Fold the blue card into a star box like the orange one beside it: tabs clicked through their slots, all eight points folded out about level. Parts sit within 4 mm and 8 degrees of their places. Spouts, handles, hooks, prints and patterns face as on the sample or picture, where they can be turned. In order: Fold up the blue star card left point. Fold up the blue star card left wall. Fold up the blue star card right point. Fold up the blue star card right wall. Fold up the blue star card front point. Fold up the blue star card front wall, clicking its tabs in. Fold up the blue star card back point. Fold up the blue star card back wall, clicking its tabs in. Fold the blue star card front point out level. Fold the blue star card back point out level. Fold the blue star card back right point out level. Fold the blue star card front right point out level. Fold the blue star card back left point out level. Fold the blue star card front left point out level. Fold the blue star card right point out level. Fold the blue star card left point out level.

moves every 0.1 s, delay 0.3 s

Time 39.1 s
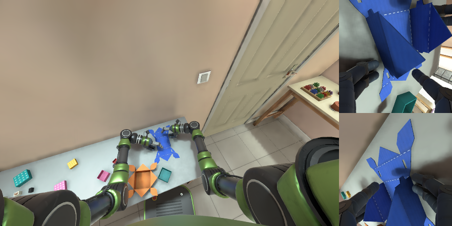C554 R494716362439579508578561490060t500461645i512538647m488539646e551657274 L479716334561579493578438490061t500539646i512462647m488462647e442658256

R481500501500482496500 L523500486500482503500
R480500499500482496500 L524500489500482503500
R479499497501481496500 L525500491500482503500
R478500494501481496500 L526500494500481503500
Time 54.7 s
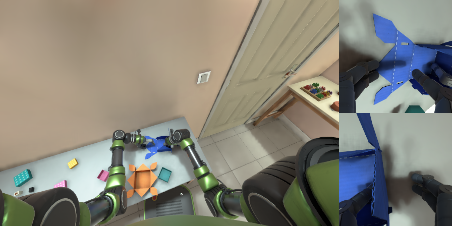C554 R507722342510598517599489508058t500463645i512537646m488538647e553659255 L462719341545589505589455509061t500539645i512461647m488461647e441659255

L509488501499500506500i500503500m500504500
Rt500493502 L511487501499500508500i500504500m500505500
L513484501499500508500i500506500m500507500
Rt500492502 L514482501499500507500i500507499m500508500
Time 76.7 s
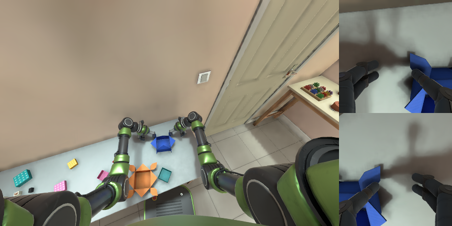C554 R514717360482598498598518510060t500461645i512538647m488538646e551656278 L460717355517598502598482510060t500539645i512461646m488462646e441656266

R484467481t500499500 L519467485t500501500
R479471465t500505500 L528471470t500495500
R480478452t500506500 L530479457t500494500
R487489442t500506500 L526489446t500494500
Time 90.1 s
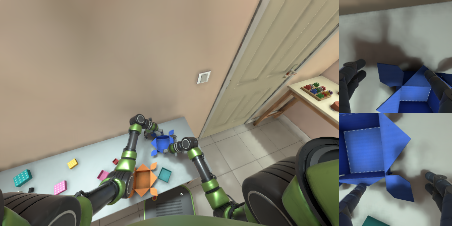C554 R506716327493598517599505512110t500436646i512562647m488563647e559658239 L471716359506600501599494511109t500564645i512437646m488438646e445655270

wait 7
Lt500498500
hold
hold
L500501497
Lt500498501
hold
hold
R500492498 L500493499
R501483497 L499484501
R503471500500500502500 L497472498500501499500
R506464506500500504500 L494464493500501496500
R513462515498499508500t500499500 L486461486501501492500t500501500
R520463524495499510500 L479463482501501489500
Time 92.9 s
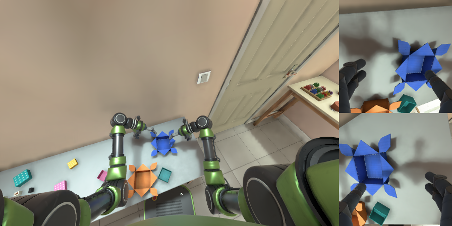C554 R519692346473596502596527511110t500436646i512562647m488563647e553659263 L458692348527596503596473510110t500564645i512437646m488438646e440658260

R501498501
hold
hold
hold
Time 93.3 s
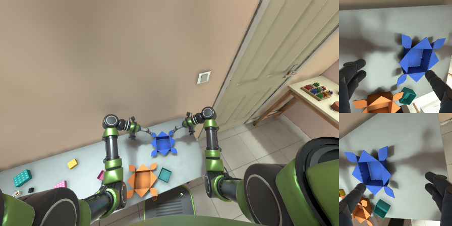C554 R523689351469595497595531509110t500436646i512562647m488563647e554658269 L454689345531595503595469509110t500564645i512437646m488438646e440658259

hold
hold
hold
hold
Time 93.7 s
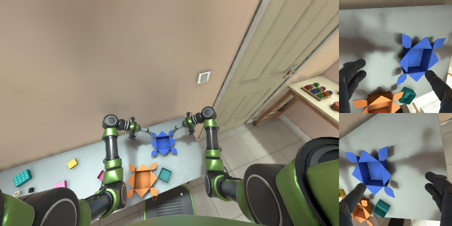C554 R523689351469595498595531509110t500436646i512562647m488563647e554658269 L454689345531595503595469509110t500564645i512437646m488438646e440658259

hold
hold
hold
hold
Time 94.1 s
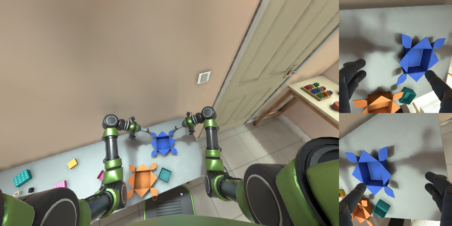C554 R523689351469595498595531509110t500436646i512562647m488563647e554658269 L454689345531595503595469509110t500564645i512437646m488438646e440658259

done
